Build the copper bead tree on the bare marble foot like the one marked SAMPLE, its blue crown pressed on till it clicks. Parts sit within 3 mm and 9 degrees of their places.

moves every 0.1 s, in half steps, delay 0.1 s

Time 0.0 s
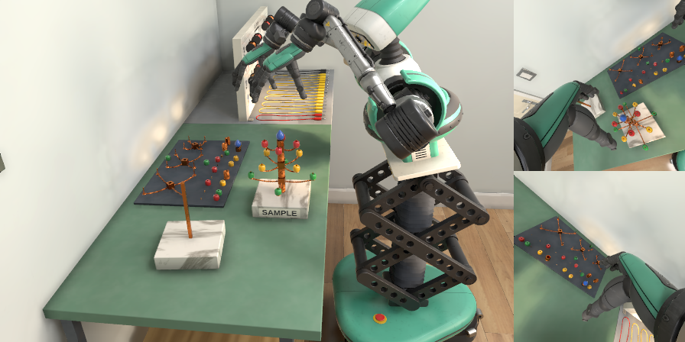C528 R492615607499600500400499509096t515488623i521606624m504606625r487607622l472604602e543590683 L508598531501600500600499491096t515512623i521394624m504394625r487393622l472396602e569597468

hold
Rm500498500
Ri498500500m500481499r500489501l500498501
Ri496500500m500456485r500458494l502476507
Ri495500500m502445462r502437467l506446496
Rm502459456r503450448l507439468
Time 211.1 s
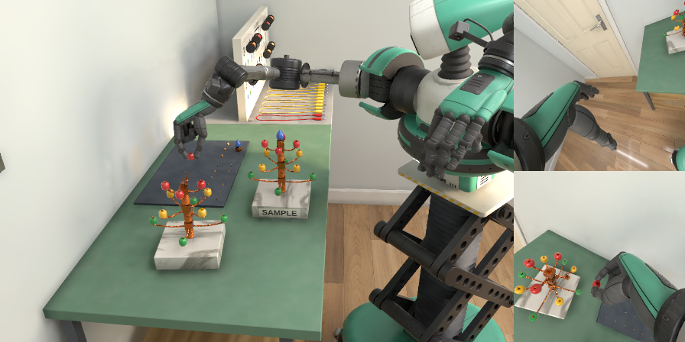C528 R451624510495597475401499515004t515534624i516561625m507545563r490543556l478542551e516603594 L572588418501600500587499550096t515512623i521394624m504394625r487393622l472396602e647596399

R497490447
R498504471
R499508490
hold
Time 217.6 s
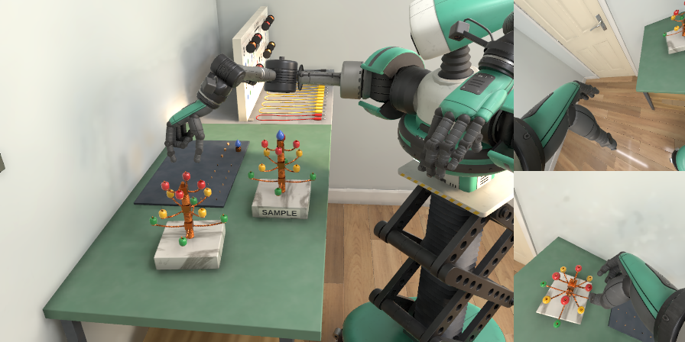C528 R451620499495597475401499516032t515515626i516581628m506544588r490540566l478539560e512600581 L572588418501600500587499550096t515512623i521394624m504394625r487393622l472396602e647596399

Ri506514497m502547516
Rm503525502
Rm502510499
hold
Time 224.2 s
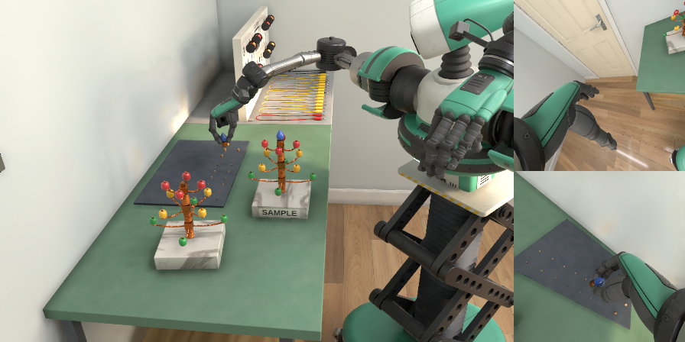C528 R467646578499600500401499516008t515537624i524561625m506560626r490541558l478541553e553601633 L572588418501600500587499550096t515512623i521394624m504394625r487393622l472396602e647596399

R479466398t501513495i498492497m500492496l500501499
R479466398r500501499
R481466397r499501499
R481468397i499492498m500493497
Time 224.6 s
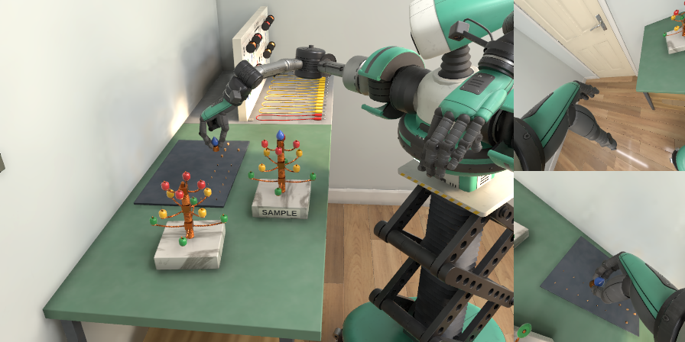C528 R462639555499600500401499516009t515536624i524561625m506560625r490542556l478542551e535604621 L572588418501600500587499550096t515512623i521394624m504394625r487393622l472396602e647596399

R479468398e433496417
R479468398500500500500
R482466399
R481466397
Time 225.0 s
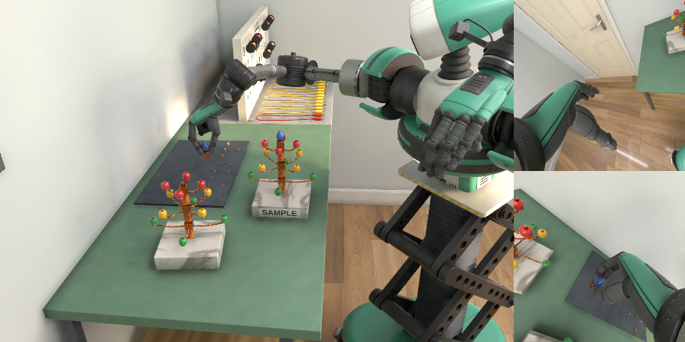C528 R458632533500600501401500516009t515536624i524560626m506560625r489543556l478542551e520604603 L572588418501600500587499550096t515512623i521394624m504394625r487393622l472396602e647597399

R481466397
R482468399t501515495i498492497
R480468400t501517494i498491496m500492496
R482472407t501519493i498490496m500491495
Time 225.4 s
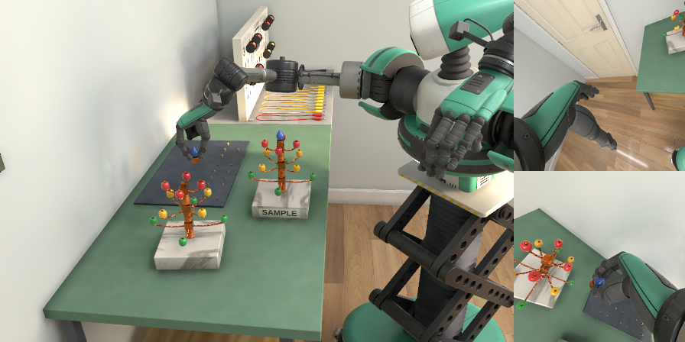C528 R454624511500600501401500516009t515536624i524560626m506560625r489543556l478542551e512601581 L572588418501600500587499550096t515512623i521394624m504394625r487393622l472396602e647597399

R485478419t502520493m500490496
R490494445i498490497
R494508471
R497508490t501516494i498491497m499491495
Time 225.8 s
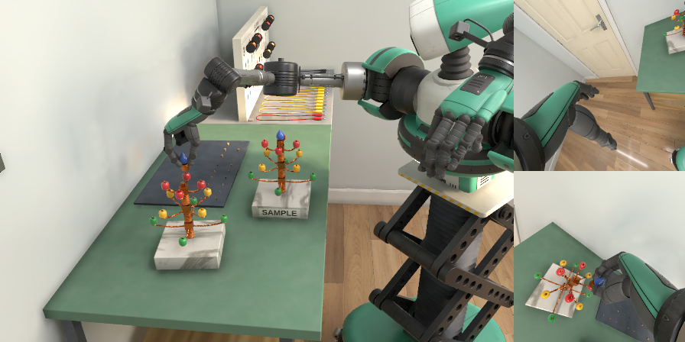C528 R451620494500600501401500516008t515537624i524560625m507560626r489543556l478542551e511597563 L572588418501600500587499550096t515512623i521394624m504394625r487393622l472396602e647597399

R499502498t501513496i498492497m499492496
R500500500
hold
hold
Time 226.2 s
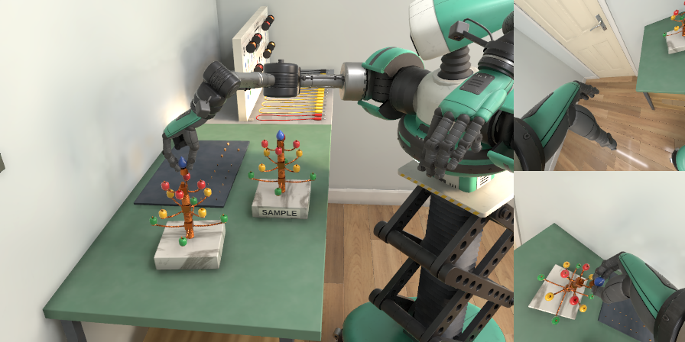C528 R451622492500600500401499516009t515536624i524560625m506560625r489543556l478542551e511597562 L572588418501600500587499550096t515512623i521394624m504394625r487393622l472396602e647597399

hold
R496500487
R494502473
R496502470
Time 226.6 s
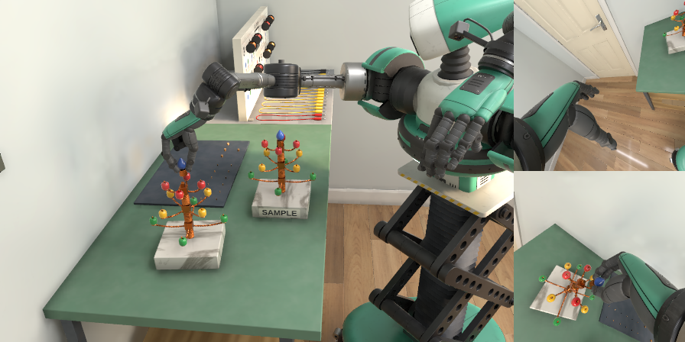C528 R450622491500600500401499516009t515536625i524560625m506560625r489543556l478542551e511597561 L572588418501600500587499550096t515512623i521394624m504394625r487393622l472396602e647597399

R498502478
R499502488
R499504498
R500506500
